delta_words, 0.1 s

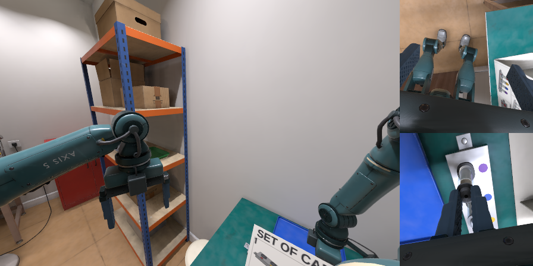R 387 527 313, -1 100 0, -65 -1 -76, 13. L -142 260 267, 0 100 0, 88 0 47, 110. Base. Camera 632, 0 24 97, 100 0 0

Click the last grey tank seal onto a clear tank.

R down 8 near 1 close 13 B500500500
